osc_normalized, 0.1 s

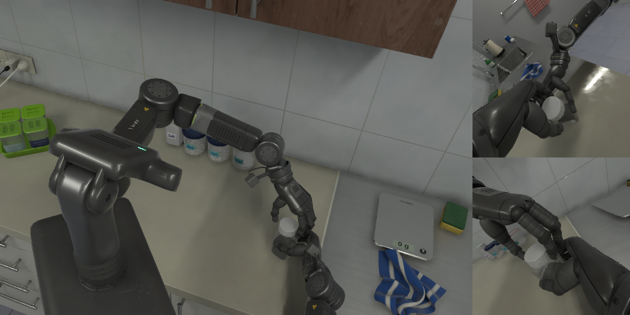R 482 170 60, -33 84 -42, 93 37 0, 49, tips 16 13 125, 21 77 125, 5 77 126, -13 76 122, -28 72 109. L 480 172 113, -6 -2 -100, -45 89 1, 60, tips 15 -9 124, 21 -84 126, 4 -84 125, -12 -85 122, -27 -87 109. Camera -18 -394 1030, 36 64 -68, 90 -44 7

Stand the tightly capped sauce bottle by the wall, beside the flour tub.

[0.000, 0.000, 0.000, 0.000, 0.000, 0.000, 0.29, 0.000, 0.000, 0.000, 0.000, 0.000, 0.000, 0.000, 0.000, 0.000, 0.000, 0.000, 0.000, 0.000, 0.000, 0.000, 0.000, 0.000, 0.000, -0.021, 0.015, 0.203, -0.25, 0.000, 0.000, 0.000, 0.000, 0.000, 0.000, 0.000, 0.000, 0.000, 0.000, 0.000, 0.000, 0.000, 0.000, 0.000]
